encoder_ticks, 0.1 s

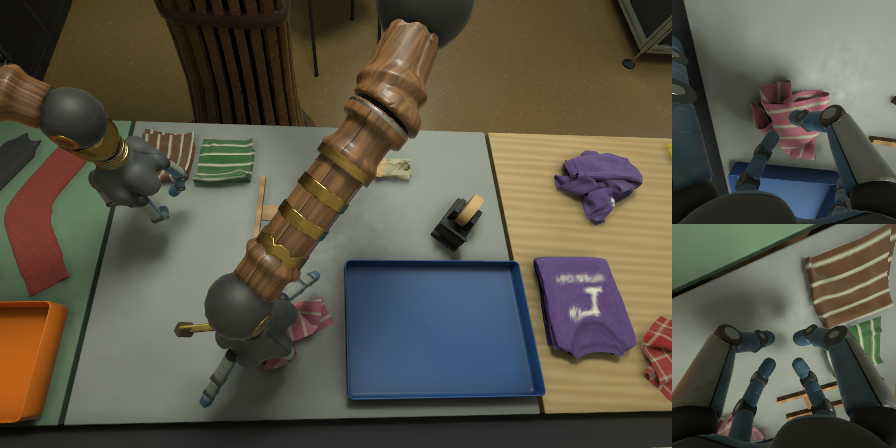R joints 23 97 -128 110 87 -51 -30, 547 -66 87, -7 1 -100, -42 91 4, 44, tips 0 -32 179, 32 0 179, 0 32 179, -32 0 179. L joints 24 83 -115 63 93 -63 91, 829 180 70, 4 0 -100, -64 -77 -2, 28, tips 0 24 179, 146 0 157, 0 -24 179, -145 0 158. Torso joints 428. Base. Camera 890 266 800, -37 7 -93, 1 100 7
2312,3149,586,3304,3037,1463,1706,44,0,-32,179,32,0,179,0,32,179,-32,0,179,2323,2989,741,2770,3104,1335,3085,28,0,24,179,146,0,157,0,-24,179,-145,0,158,428,0,0,2048

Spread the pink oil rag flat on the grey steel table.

2312,3149,586,3304,3036,1463,1707,45,0,-32,179,32,0,179,0,32,179,-33,0,178,2323,2982,742,2766,3103,1333,3133,28,0,24,179,146,0,157,0,-24,179,-146,0,157,428,0,0,2048
